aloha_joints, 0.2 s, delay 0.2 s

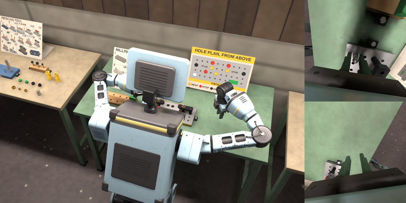R joints 153 74 -99 126 110 -102 110, 381 -342 166, 0 0 -100, -84 -55 0, 28. L joints 125 36 -92 125 -88 88 0, 395 116 39, 0 0 -100, 100 1 0, 23. Torso joints 348. Base. Camera -774 -371 1468, 64 25 -73, 33 -94 -4
[2.176, 0.629, -1.610, 2.189, -1.535, 1.538, -0.007, 0.21, 2.671, 1.286, -1.730, 2.192, 1.914, -1.785, 1.919, 0.25, 0.348, 0.000, 0.000, 0.000]

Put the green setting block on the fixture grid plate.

[2.185, 0.628, -1.599, 2.187, -1.520, 1.547, -0.007, 0.24, 2.671, 1.287, -1.730, 2.192, 1.914, -1.785, 1.919, 0.25, 0.348, 0.000, 0.000, 0.000]
